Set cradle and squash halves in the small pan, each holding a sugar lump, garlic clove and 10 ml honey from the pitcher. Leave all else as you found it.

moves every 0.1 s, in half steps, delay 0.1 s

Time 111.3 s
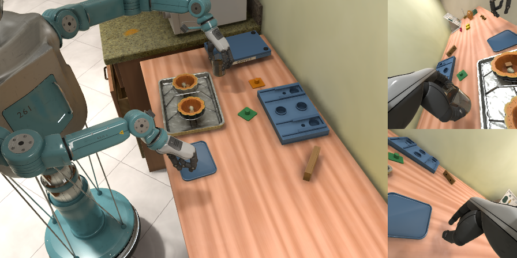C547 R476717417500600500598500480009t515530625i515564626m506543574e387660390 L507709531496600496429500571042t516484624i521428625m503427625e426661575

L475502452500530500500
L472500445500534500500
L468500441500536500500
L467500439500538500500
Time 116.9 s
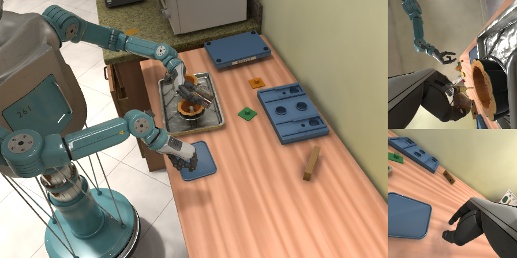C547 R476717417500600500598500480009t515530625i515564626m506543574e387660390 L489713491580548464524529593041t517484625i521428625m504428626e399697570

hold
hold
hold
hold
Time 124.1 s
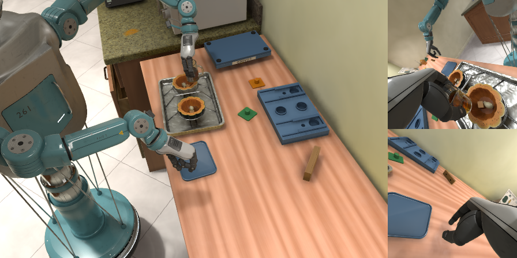C547 R476717417500600500598500480009t515530625i515564626m506543574e387660390 L481711528515599493508506600041t517484625i521428625m504428626e419632579

L501502498485500465500e463510525
L500504500487500465500
L500504500486502469500
L499504504489500472500
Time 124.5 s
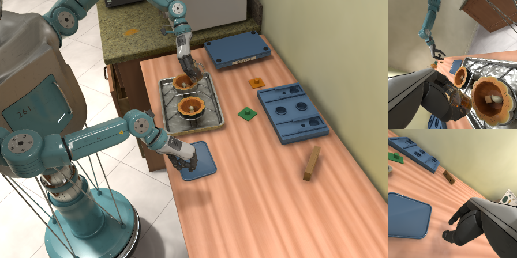C547 R476717417500600500598500480009t515530625i515564626m506543574e387660390 L482711527539590482510515598041t517484625i521428625m504428626e412635584

L498502499488500474500
L498502499490500475500
L498504499490502475500
L497504501489500472500
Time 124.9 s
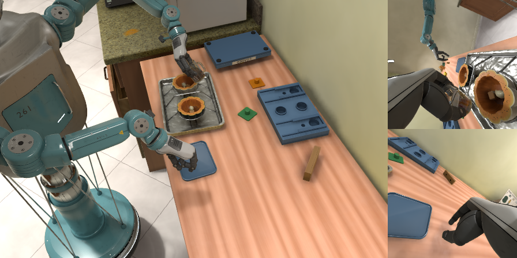C547 R476717417500600500598500480009t515530625i515564626m506543574e387660390 L482712527555580476513520597041t517484625i521428625m504428626e405644588

L497504501488500470500
L497506501487500467500
L496508500485500467500e446592501
L496510500487500467500e447596493
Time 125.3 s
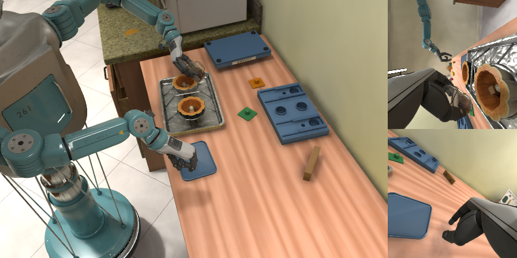C547 R476717417500600500598500480009t515530625i515564626m506543574e387660390 L482712527571564469519526595041t517484625i521428625m504428626e394659590

L496508499488502474500e459576489
L498504499493502485500e476550489
L500502500496500492500
hold
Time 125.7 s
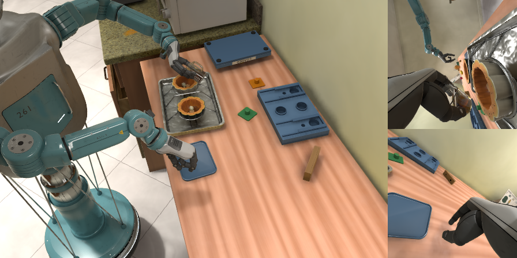C547 R476717417500600500598500480009t515530625i515564626m506543574e387660390 L482713527579549464524529593041t517484625i521428625m504428626e388672588

hold
hold
hold
hold
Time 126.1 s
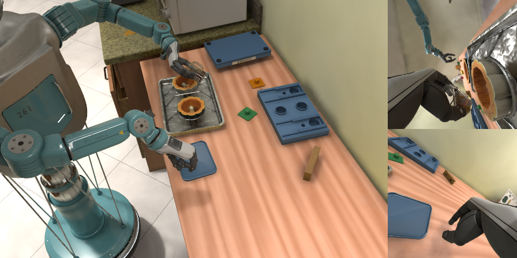C547 R476717417500600500598500480009t515530625i515564626m506543574e387660390 L482714527580549465524529593041t517484625i521428625m504428626e388672588

hold
hold
hold
hold
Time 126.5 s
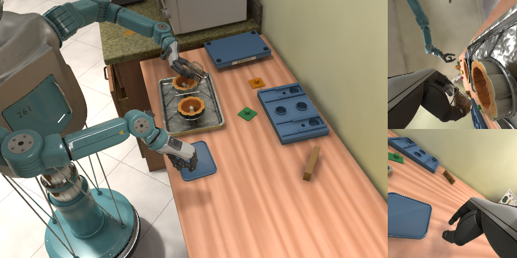C547 R476717417500600500598500480009t515530625i515564626m506543574e387660390 L482713527580549465524529593041t517484625i521428625m504428626e388672588

L497504503495500485500
L497510503488500474500e467572473
L497508501491500479500e474564473
Le490526488
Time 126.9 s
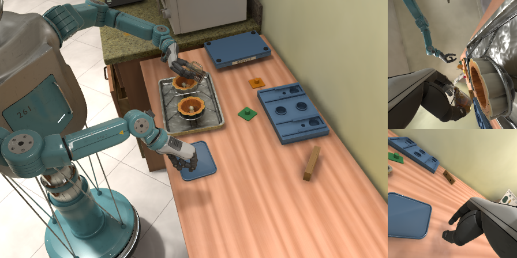C547 R476717417500600500598500480009t515530625i515564626m506543574e387660390 L482714527585538462527531591041t517484625i521428625m504428626e384682584

hold
hold
hold
hold
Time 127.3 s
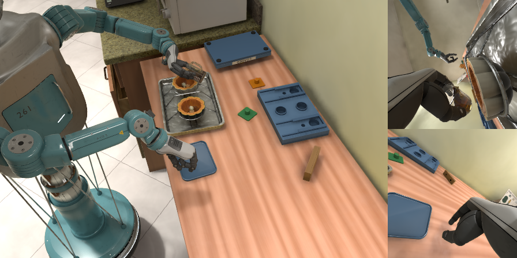C547 R476717417500600500598500480009t515530625i515564626m506543574e387660390 L482714527585537462527531591041t517484625i521428625m504428626e384682584

hold
hold
hold
hold
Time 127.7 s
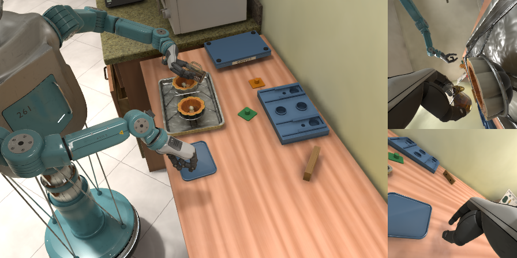C547 R476717417500600500598500480009t515530625i515564626m506543574e387660390 L482714527585537462527531591041t517484625i521428625m504428626e384682584

hold
hold
hold
hold
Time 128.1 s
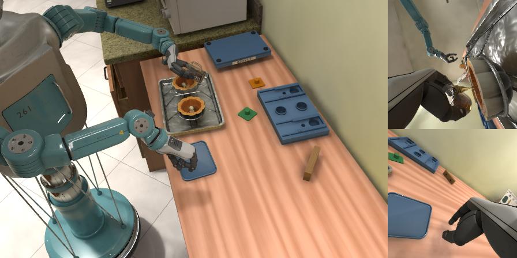C547 R476717417500600500598500480009t515530625i515564626m506543574e387660390 L482714527585537462527531591041t517484625i521428625m504428626e384682584

hold
hold
hold
hold
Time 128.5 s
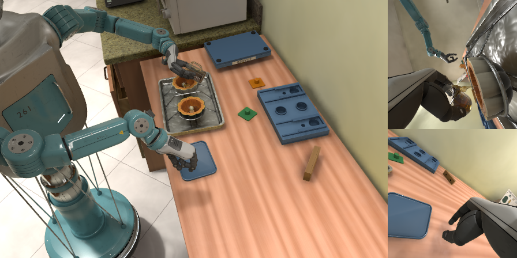C547 R476717417500600500598500480009t515530625i515564626m506543574e387660390 L482714527585537462527531591041t517484625i521428625m504428626e384682584

hold
hold
hold
hold
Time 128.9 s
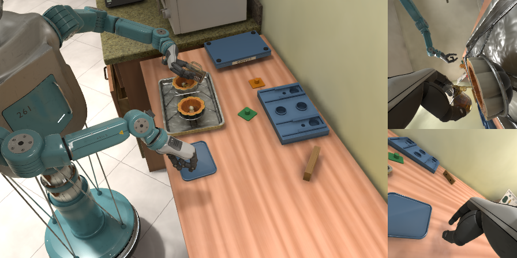C547 R476717417500600500598500480009t515530625i515564626m506543574e387660390 L482714527585537462527531591041t517484625i521428625m504428626e384682584

hold
hold
hold
hold
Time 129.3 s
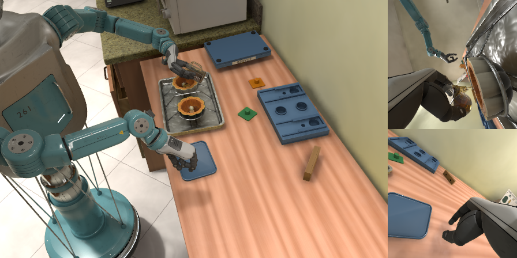C547 R476717417500600500598500480009t515530625i515564626m506543574e387660390 L482714527585537462527531591041t517484625i521428625m504428626e384682584

hold
hold
hold
hold
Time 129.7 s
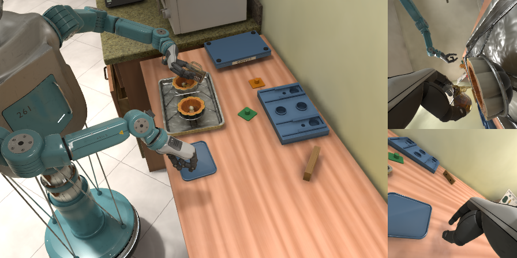C547 R476717417500600500598500480009t515530625i515564626m506543574e387660390 L482714527585537462527531591041t517484625i521428625m504428626e384682584

hold
hold
hold
hold
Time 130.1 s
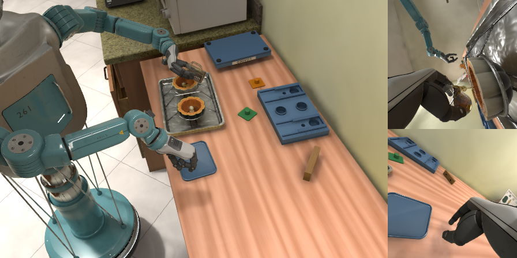C547 R476717417500600500598500480009t515530625i515564626m506543574e387660390 L482714527585537462527531591041t517484625i521428625m504428626e384682584

hold
hold
hold
hold
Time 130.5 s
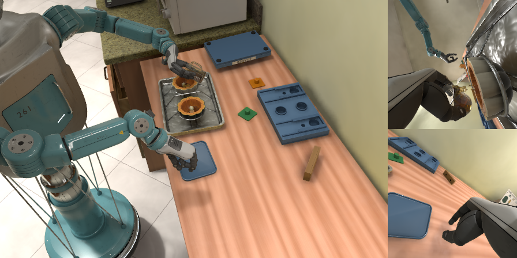C547 R476717417500600500598500480009t515530625i515564626m506543574e387660390 L482714527585537462527531591041t517484625i521428625m504428626e384682584

hold
hold
hold
hold
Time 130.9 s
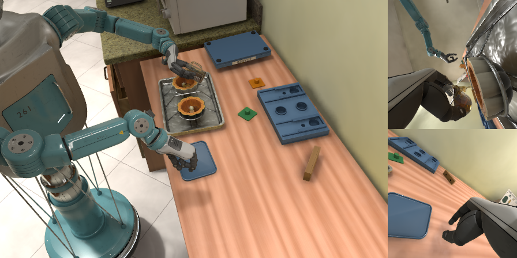C547 R476717417500600500598500480009t515530625i515564626m506543574e387660390 L482714527585537462527531591041t517484625i521428625m504428626e384682584

hold
hold
hold
hold
